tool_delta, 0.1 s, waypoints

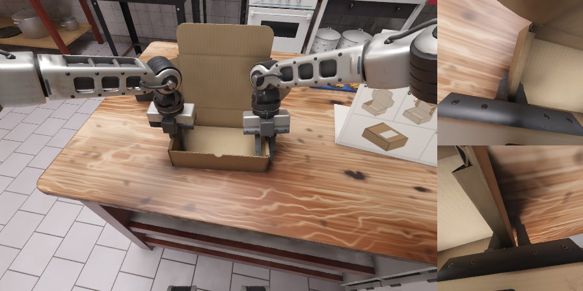R 126 452 328, 8 91 -40, 99 -12 -6, 22. L -115 448 376, 0 100 0, 100 0 -8, 9. Base. Head 0 52. Camera 473, 0 78 62, 100 0 0

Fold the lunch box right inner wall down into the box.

R501499516496491497499 L502500500500499501491 B500500500 E500499
